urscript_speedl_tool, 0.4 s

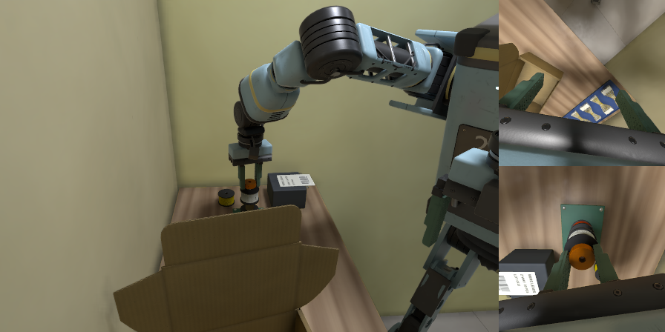R 4 462 800, 0 100 0, -95 0 -33, 35. L 272 266 280, 1 100 -1, 59 -1 -81, 110. Camera 602, 0 45 89, 100 -1 0

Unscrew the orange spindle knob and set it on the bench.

speedl(in_tool([0.001, -0.002, 0.000, -0.01, -0.01, -2.03]), a=5) # right
rq_move(197) # right
speedl(in_tool([0.000, 0.000, 0.000, 0.00, 0.00, 0.00]), a=5) # left
rq_move(0) # left
